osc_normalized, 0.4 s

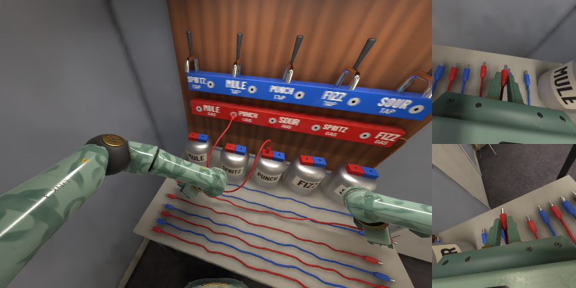R 254 -543 79, -22 -68 -70, -89 44 -14, 14. L 466 136 73, 39 66 -65, 89 -45 8, 14. Base. Camera 137 -2 613, 72 -1 -69, -2 -100 0

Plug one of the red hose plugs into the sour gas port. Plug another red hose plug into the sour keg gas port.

[0.136, 0.102, 0.420, 0.182, -0.447, -0.375, 0.99, -0.012, -0.302, 0.427, -0.196, -0.111, -0.461, 1.00, 0.000, 0.000, 0.000]
